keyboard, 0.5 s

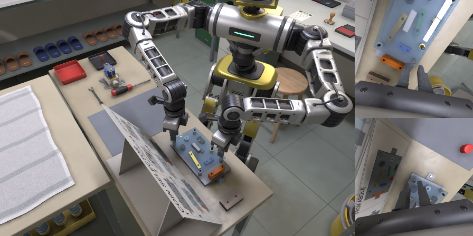R -11 733 611, -1 100 0, 27 0 96, 18. L 157 733 539, 0 100 0, 62 0 78, 18. Base. Camera 803, 0 73 69, 100 0 0

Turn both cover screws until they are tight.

R> r1 q36 L> r1 q36
